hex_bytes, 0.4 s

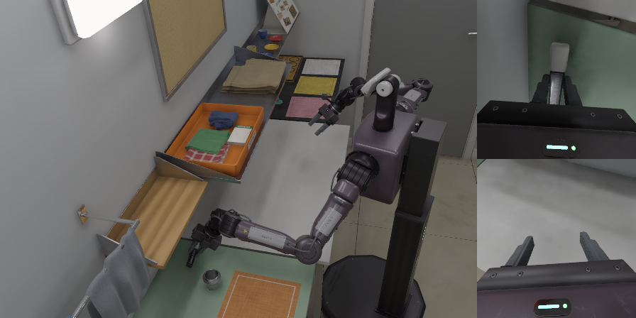R 274 1130 1734, -72 67 -16, -22 -1 98, 79. L -284 1278 1129, -61 79 -4, 79 60 -13, 24. Base. Camera 1324, -5 59 80, 100 8 0

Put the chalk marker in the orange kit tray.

800800800800800800478800800800800800800CF4800800800
